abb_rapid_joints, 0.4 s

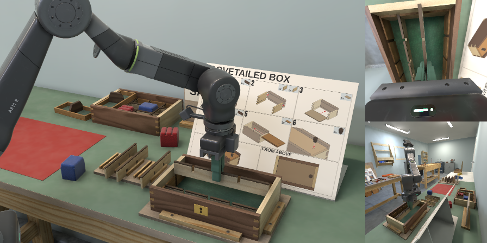R joints -1 47 67 0 66 -134, 654 -52 923, 0 0 -100, 71 71 0, 5. Torso joints 431. Base. Camera 284 -919 1504, 28 86 -42, 95 -32 -2
MoveAbsJ [-1.2,47.4,66.5,0.1,66.2,-133.7], vmax, fine, tool0;
g_MoveTo 5.2;
Set_torso [431.2];
Set_base [0.0,0.0,0.0];

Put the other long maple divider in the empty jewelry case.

MoveAbsJ [-1.2,47.8,67.1,0.1,65.3,-133.6], vmax, fine, tool0;
g_MoveTo 0.0;
Set_base [0.0,-0.1,0.0];
